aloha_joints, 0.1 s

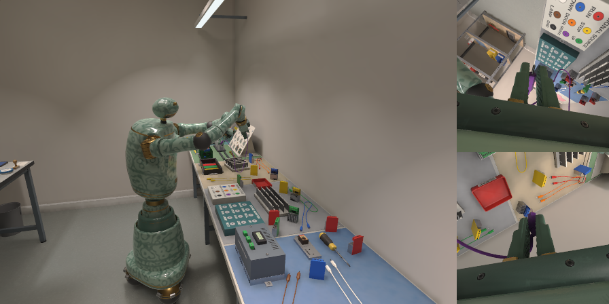R joints 111 21 -68 69 132 -100 69, 614 -35 355, 20 54 -82, -29 83 48, 10. L joints 98 33 -67 100 144 -83 18, 463 -2 301, -18 -74 -64, 91 12 -39, 11. Torso joints 257. Base. Camera 564 -1663 730, -3 96 -28, 100 3 -1
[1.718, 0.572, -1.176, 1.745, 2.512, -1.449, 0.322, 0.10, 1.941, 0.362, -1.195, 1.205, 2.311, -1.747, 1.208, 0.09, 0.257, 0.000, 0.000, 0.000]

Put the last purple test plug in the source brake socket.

[1.704, 0.566, -1.141, 1.719, 2.534, -1.461, 0.254, 0.00, 1.993, 0.484, -1.262, 1.275, 2.352, -1.880, 1.286, 0.00, 0.257, 0.000, 0.000, -0.001]
